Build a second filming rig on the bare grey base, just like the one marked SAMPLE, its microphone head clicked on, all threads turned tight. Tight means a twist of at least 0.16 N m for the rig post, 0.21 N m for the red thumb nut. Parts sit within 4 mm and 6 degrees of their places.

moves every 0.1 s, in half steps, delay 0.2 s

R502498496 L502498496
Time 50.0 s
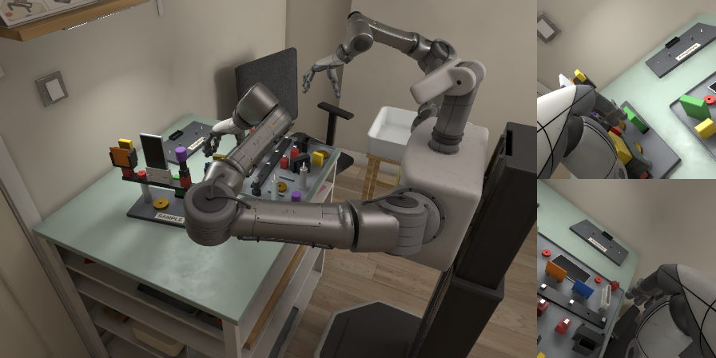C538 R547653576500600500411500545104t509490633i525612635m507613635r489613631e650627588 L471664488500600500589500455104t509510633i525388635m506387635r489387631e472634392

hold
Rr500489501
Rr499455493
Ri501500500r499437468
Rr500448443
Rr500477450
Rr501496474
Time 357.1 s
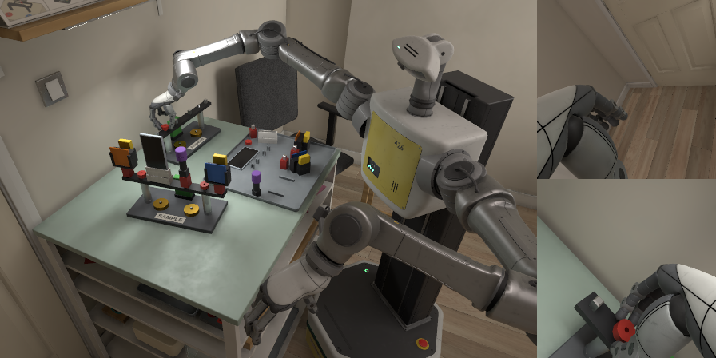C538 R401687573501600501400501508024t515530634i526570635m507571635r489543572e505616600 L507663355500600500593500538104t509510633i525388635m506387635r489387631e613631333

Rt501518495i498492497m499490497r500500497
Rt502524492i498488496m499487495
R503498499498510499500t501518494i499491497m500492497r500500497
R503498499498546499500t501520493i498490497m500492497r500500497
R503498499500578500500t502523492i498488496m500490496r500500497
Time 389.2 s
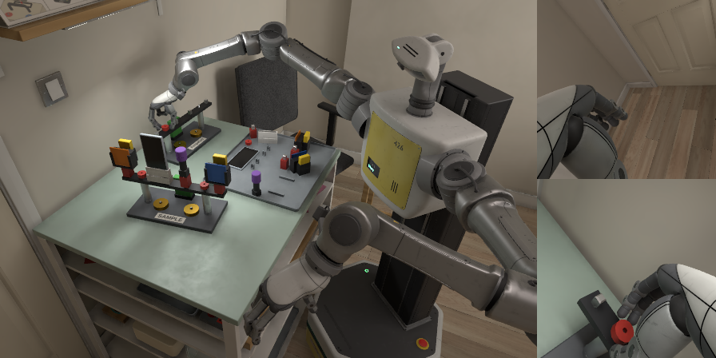C538 R401687573500600500400500506033t515526634i526575635m507575635r489543571e506616600 L507663355500600500593500538104t509510633i525388635m506387635r489387631e613631333

Rt501507500i500493500m500492500
Rt502510500i500490500m500490500
R503498499t500503501i500494501m500499500
Rt501511497i499499499m500495497r500500499
Rt503527489i498492496m499487493r500500497
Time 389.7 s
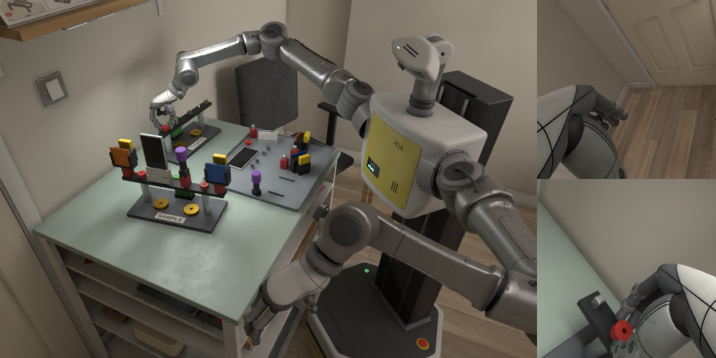C538 R401687573500600500400500506022t515531635i526568636m507569636r489544571e506616601 L507663355500600500593500538104t509510633i525388635m506387635r489387631e613631333

Rt504537482i498485493m499481490
Rt503529488i498488496m499485493r500500497
R500496500500514500500t503532485i498487495m499483492r500500497
R501496498500532500500t504536483i497485494m499481491r500500497
R501496498500542500500t505540479i497483493m499479490r500501497
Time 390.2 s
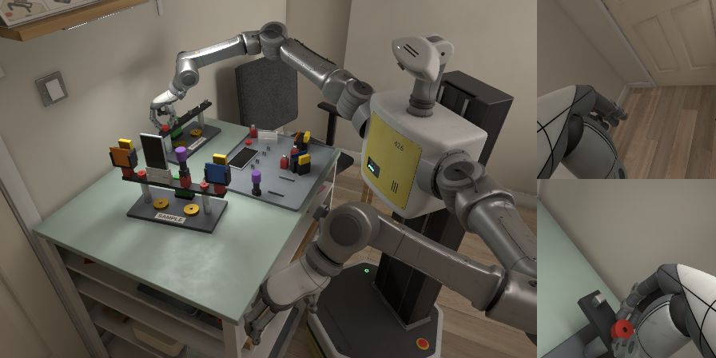C538 R401688573500600500400500510019t516534633i525568634m506569635r489544567e505615600 L507663355500600500593500538104t509510633i525388635m506387635r489387631e613631333

R501496498502544501500t505540480r500501497
R502496501502546501500t505540480r500501497e477478462
R503496504502546501500t504539480i498485495r500501497
R503496504500544500500t504539480m500477489
R503496506500544500500t504539480i498487495m500476488r500501498
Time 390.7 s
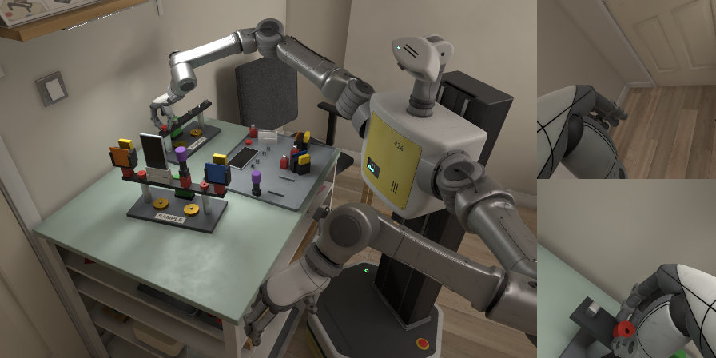C538 R401688572500600500411500546017t516534633i525566633m506570635r489545562e501610593 L507664355500600500592500538104t509510633i525388635m506387635r489387631e613631333

R504496505501546498500t504539480r500501499
R504498505501546498500t504540480
R505498507503546499500t504538480m496474487
R509496509503542499500t503537481i498490496
R510498508501528498500t504537481
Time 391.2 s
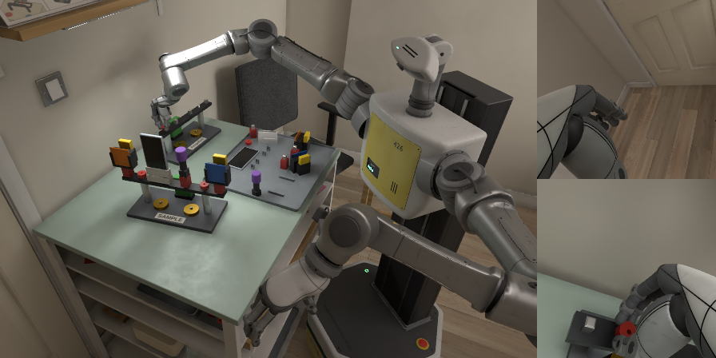C538 R400687572500600500436500577016t516536633i526563633m511572635r489546560e495609584 L507664355500600500592500538104t509510633i525388635m506387635r489387631e613631333

R510498508501514498500t504537481m492473487
Rt504537481i497491496
Rt504537481m492472486
Rt503531486i498493497m494476489
Rt501512496i500497499m497491497
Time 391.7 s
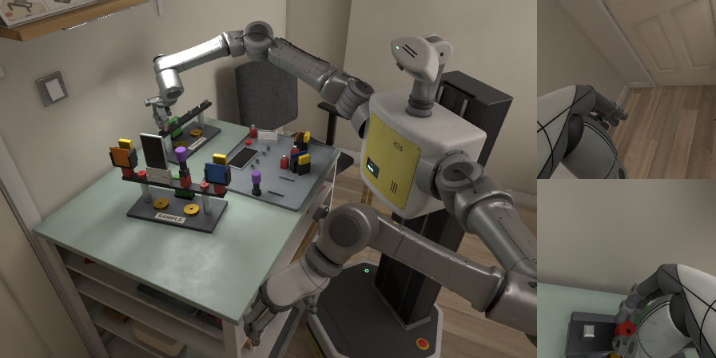C538 R400687572500600500445500584016t516536633i526563633m512572635r489546560e493609581 L507664355500600500593500538104t509510633i525388635m506387635r489387631e614631333

R510498508500504500500t500499500i501500500m499500500
Rm502500500
R507498508500496500500i499500500m501500500
R506498506499468497500t500500499i499500500m501501500
R506498506499436497500t500499499i499502499m501503499
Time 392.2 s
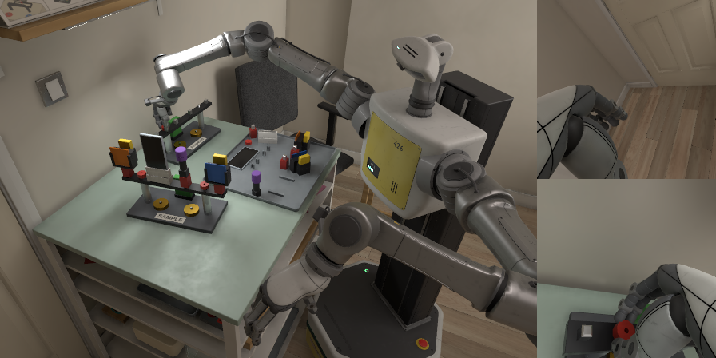C538 R400687572499600500445499584021t516532633i528565634m511574636r489546560e493609582 L507664355500600500593500538104t509510633i525388635m506387635r489387631e613631333

R506498506500420500500t499495500i499506500m499504500r500499503
R506500506499414502500t499494501i499508501m497502500r500499506
R504500500498412499500i499509501m496500500r500499506
R501498498498416499500t500498501i499505501m497498500r500499506
R500496500498446504500t500500501i499500501m498498500r500499505
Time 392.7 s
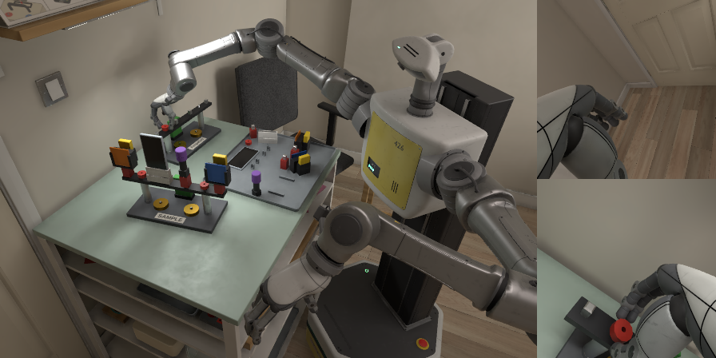C538 R401688573501600501405501530033t515526633i526575634m509577635r489545565e503613597 L507663355500600500593500538104t509510633i525388635m506387635r489387631e613631333

R502496501498478504500i500498501r500499504
R503496499
Rt500502500m500498500
Rt501505500i500496500m500495500
Rt501508500i500493500m500492500
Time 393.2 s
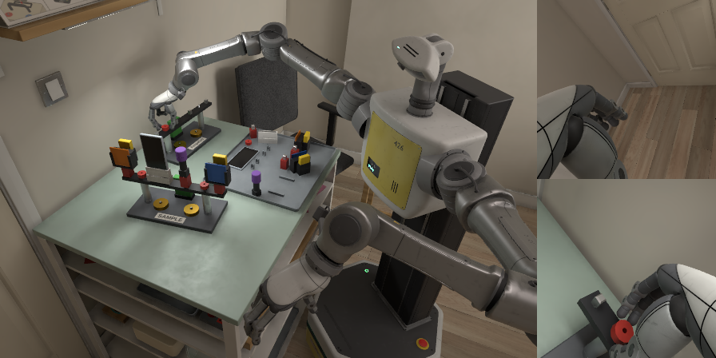C538 R401687573500600500400500506032t515527634i526575636m507574635r489544571e506616601 L507664355500600500593500538104t509510633i525388635m506387635r489387631e613631333

Rt501505500i500493500m500495500
Rt500499500i500494500m500499500
Rt500502499i500499499m500498499
Rt502518495i498492497m499490496r500500499
Rt504535486i497485494m499483492r500500497
R503496499500502500500t505541482i497481493m499480491
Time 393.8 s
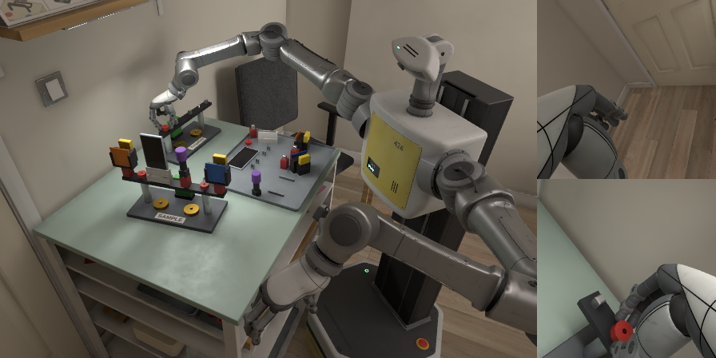C538 R401687573500600500400500506020t515532634i526568635m507568635r489544570e506616601 L507664355500600500593500538104t509510633i525388635m506387635r489387631e613631333

R503496499500516500500t505539482r500500497
R503496499500532500500t505538482i497481493r500500497
R503496499502540501500t505540481i496481493m498479490r500500497
R501496498502544501500t506544477i496479491m497477488r500501497
R501496498500544500500t506544477r500501497e476482464
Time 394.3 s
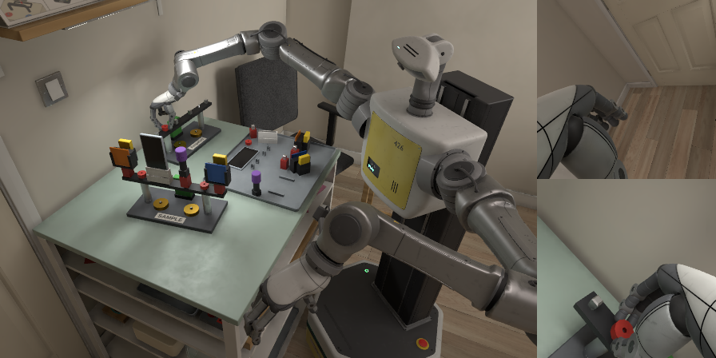C538 R401687573500600500403500524019t516533634i527567635m509569636r489544566e504614598 L507663355500600500593500538104t509510633i525388635m506387635r489387631e613631333

R504496502500544500500t506543478i496481492r500501497
R503496504502544501500t505542479i495484493r500501497
R503496504502544501500t505540480m503478489
R503496504501546498500t505540480r500501498
R504496505501546498500t504540480r500501499
